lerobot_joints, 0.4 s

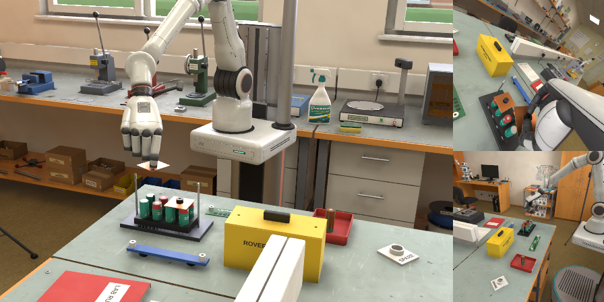R joints 5 13 115 42 40 -96, 616 69 169, 2 1 -100, 75 66 2, 5, tips 24 47 154, 26 82 156, 9 63 89, -14 60 80, -31 59 72. Torso joints 525. Base. Camera 1651 927 686, -81 -48 -33, -52 85 2
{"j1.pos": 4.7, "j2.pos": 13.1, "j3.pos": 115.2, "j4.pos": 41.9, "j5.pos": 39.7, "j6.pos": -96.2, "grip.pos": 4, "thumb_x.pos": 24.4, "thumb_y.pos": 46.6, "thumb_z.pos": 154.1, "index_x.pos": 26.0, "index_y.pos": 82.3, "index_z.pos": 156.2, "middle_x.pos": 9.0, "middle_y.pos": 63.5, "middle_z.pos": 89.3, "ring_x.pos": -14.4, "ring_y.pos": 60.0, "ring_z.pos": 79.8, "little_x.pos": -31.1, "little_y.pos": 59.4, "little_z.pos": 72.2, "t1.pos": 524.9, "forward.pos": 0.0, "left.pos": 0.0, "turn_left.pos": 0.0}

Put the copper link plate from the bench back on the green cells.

{"j1.pos": 5.5, "j2.pos": 25.0, "j3.pos": 103.0, "j4.pos": 35.9, "j5.pos": 57.2, "j6.pos": -119.0, "grip.pos": 0, "thumb_x.pos": 25.2, "thumb_y.pos": 51.6, "thumb_z.pos": 151.9, "index_x.pos": 26.5, "index_y.pos": 76.5, "index_z.pos": 153.6, "middle_x.pos": 9.0, "middle_y.pos": 63.1, "middle_z.pos": 89.3, "ring_x.pos": -14.7, "ring_y.pos": 59.7, "ring_z.pos": 80.0, "little_x.pos": -30.5, "little_y.pos": 59.4, "little_z.pos": 72.0, "t1.pos": 524.9, "forward.pos": 0.0, "left.pos": -0.1, "turn_left.pos": 0.0}
